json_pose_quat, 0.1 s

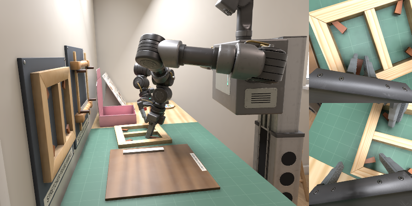R 429 -239 55, -31 35 -88, 74 67 0, 104. L 456 -63 20, 32 -12 -94, -34 -94 0, 18. Base. Camera 434 1032 388, -1 -98 -19, -100 1 -3
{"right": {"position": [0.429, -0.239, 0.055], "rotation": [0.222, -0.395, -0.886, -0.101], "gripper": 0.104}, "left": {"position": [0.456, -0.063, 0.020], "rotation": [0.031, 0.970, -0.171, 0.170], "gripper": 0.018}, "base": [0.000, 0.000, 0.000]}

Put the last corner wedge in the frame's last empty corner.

{"right": {"position": [0.429, -0.239, 0.056]}, "left": {"position": [0.449, -0.061, 0.020], "rotation": [0.032, 0.969, -0.175, 0.170], "gripper": 0.000}}
